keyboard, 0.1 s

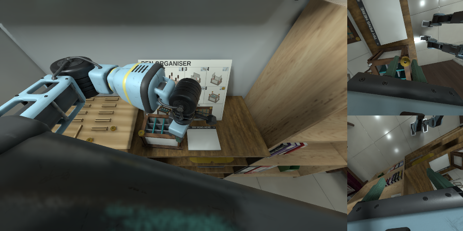R 366 183 56, 0 100 0, -97 0 26, 110. L 29 421 218, 0 100 0, -45 0 -89, 35. Base. Head 15 53. Camera 542, 0 80 60, 100 0 0

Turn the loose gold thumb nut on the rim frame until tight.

L> q11
